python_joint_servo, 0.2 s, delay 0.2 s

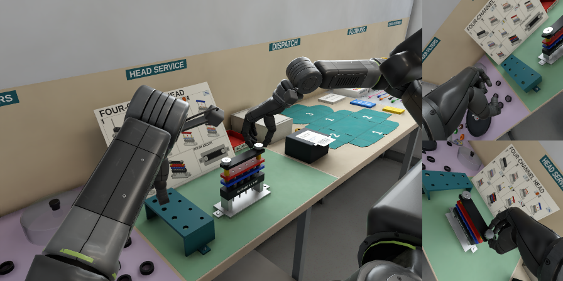R joints 124 43 -97 108 88 -64 39, 509 -102 1012, 1 0 -100, 86 50 1, 17, tips 7 30 123, 21 65 125, 4 59 123, -12 61 121, -28 63 109. L joints 121 69 -80 120 88 -85 43, 442 268 1054, 0 0 -100, -99 17 0, 16, tips 17 -25 106, 17 -69 107, 6 -43 74, -10 -41 66, -22 -39 60. Torso joints 198. Base. Camera 3 489 1390, 70 -58 -43, -65 -76 -4
right.servo_j([2.158, 0.753, -1.691, 1.892, 1.540, -1.119, 0.683])
right.gripper.move(0.017)
right.move_thumb(0.007, 0.030, 0.123)
right.move_index(0.021, 0.065, 0.125)
right.move_middle(0.004, 0.059, 0.123)
right.move_ring(-0.012, 0.061, 0.121)
right.move_little(-0.028, 0.063, 0.109)
left.servo_j([2.113, 1.207, -1.393, 2.102, 1.537, -1.492, 0.749])
left.gripper.move(0.016)
left.move_thumb(0.017, -0.025, 0.106)
left.move_index(0.017, -0.069, 0.107)
left.move_middle(0.006, -0.043, 0.074)
left.move_ring(-0.010, -0.041, 0.066)
left.move_little(-0.022, -0.039, 0.060)
torso.move(0.198)
base.move(0.000, 0.000, 0.000)

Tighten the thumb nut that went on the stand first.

right.servo_j([2.157, 0.747, -1.690, 1.888, 1.543, -1.119, 0.683])
right.gripper.move(0.035)
right.move_thumb(0.015, 0.020, 0.123)
right.move_index(0.021, 0.073, 0.125)
right.move_middle(0.004, 0.071, 0.125)
right.move_ring(-0.012, 0.072, 0.121)
right.move_little(-0.028, 0.074, 0.109)
